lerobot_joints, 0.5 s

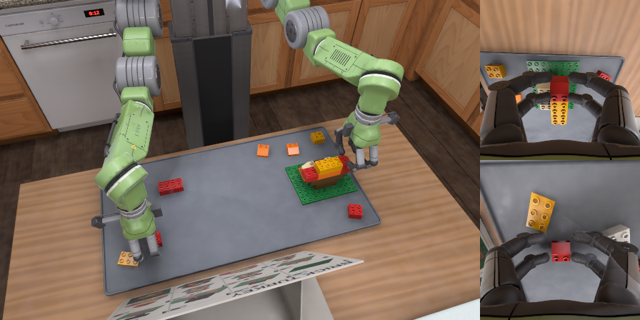R joints 8 18 37 43 138 121 -53, 594 -267 19, 0 0 -100, -100 -7 0, 34, tips 18 -25 131, 18 25 131, -18 25 131, -18 -25 131. L joints 10 -15 81 39 131 133 -55, 504 272 89, 0 0 -100, 100 8 0, 21, tips 18 19 131, 18 -18 130, -18 -21 131, -18 20 131. Torso joints 767. Base. Camera 1042 -136 806, -63 13 -76, 20 98 0
{"right_j1.pos": 7.6, "right_j2.pos": 18.0, "right_j3.pos": 37.0, "right_j4.pos": 42.6, "right_j5.pos": 138.4, "right_j6.pos": 120.7, "right_j7.pos": -53.1, "right_grip.pos": 27, "right_thumb_x.pos": 18.3, "right_thumb_y.pos": -25.2, "right_thumb_z.pos": 130.5, "right_index_x.pos": 18.4, "right_index_y.pos": 24.9, "right_index_z.pos": 130.6, "right_middle_x.pos": -18.4, "right_middle_y.pos": 24.7, "right_middle_z.pos": 130.7, "right_ring_x.pos": -18.4, "right_ring_y.pos": -24.8, "right_ring_z.pos": 130.5, "left_j1.pos": 10.0, "left_j2.pos": -14.8, "left_j3.pos": 81.1, "left_j4.pos": 38.8, "left_j5.pos": 131.0, "left_j6.pos": 133.1, "left_j7.pos": -54.6, "left_grip.pos": 17, "left_thumb_x.pos": 18.5, "left_thumb_y.pos": 18.5, "left_thumb_z.pos": 130.6, "left_index_x.pos": 18.4, "left_index_y.pos": -18.4, "left_index_z.pos": 130.2, "left_middle_x.pos": -18.4, "left_middle_y.pos": -21.2, "left_middle_z.pos": 131.2, "left_ring_x.pos": -18.4, "left_ring_y.pos": 20.0, "left_ring_z.pos": 131.0, "t1.pos": 767.3, "forward.pos": 0.0, "left.pos": 0.0, "turn_left.pos": 0.0}

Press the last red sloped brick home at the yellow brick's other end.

{"right_j1.pos": 7.6, "right_j2.pos": 17.8, "right_j3.pos": 37.0, "right_j4.pos": 42.7, "right_j5.pos": 138.4, "right_j6.pos": 120.7, "right_j7.pos": -53.1, "right_grip.pos": 19, "right_thumb_x.pos": 18.3, "right_thumb_y.pos": -19.2, "right_thumb_z.pos": 130.5, "right_index_x.pos": 18.4, "right_index_y.pos": 19.7, "right_index_z.pos": 130.6, "right_middle_x.pos": -18.4, "right_middle_y.pos": 19.5, "right_middle_z.pos": 130.7, "right_ring_x.pos": -18.4, "right_ring_y.pos": -19.8, "right_ring_z.pos": 130.5, "left_j1.pos": 9.8, "left_j2.pos": -14.8, "left_j3.pos": 80.6, "left_j4.pos": 38.8, "left_j5.pos": 130.9, "left_j6.pos": 132.6, "left_j7.pos": -54.1, "left_grip.pos": 31, "left_thumb_x.pos": 18.5, "left_thumb_y.pos": 29.3, "left_thumb_z.pos": 131.2, "left_index_x.pos": 18.4, "left_index_y.pos": -29.1, "left_index_z.pos": 130.3, "left_middle_x.pos": -18.4, "left_middle_y.pos": -15.9, "left_middle_z.pos": 127.4, "left_ring_x.pos": -18.4, "left_ring_y.pos": 18.1, "left_ring_z.pos": 127.3, "t1.pos": 767.4, "forward.pos": -0.1, "left.pos": 0.0, "turn_left.pos": 0.0}
